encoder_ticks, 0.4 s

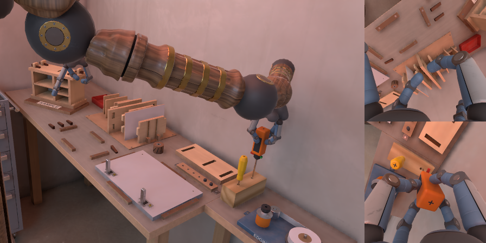R joints 34 73 -83 64 75 -83 43, 858 -251 251, 5 10 -99, 97 -25 3, 33, tips 0 -24 175, 32 -6 178, 12 29 177, -20 9 174. L joints 88 106 -120 131 61 -54 -21, 499 532 291, 26 17 -95, -27 96 10, 18, tips 0 19 163, 146 0 158, 0 -19 163, -145 0 159. Torso joints 559. Base. Camera -194 -890 822, 63 66 -41, 75 -66 10
2436,2874,1106,2775,2900,1105,2538,33,0,-24,175,32,-6,178,12,29,177,-20,9,174,3045,3256,683,3535,2741,1433,1803,18,0,19,163,146,0,158,0,-19,163,-145,0,159,559,0,0,2048

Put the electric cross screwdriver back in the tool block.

2435,2873,1105,2772,2900,1104,2536,18,0,14,148,-27,-1,129,0,-28,129,28,0,131,3044,3256,683,3535,2741,1433,1803,18,0,19,163,146,0,158,0,-19,163,-146,0,158,559,0,0,2048
